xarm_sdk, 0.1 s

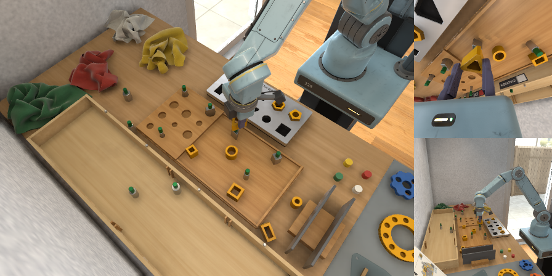R 570 -68 104, 0 1 -100, 41 91 1, 39. Base. Camera 918 157 737, -35 -36 -87, -68 73 -3
arm.set_servo_cartesian([570.1, -68.4, 104.0, 179.3, -0.1, 155.6])
arm.set_gripper_position(457)
base.move(0.0, 0.0, 0.0)

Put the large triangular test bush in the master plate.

arm.set_servo_cartesian([520.0, -81.3, 99.0, 179.5, -0.6, 153.6])
arm.set_gripper_position(0)
base.move(0.0, 0.2, 0.0)
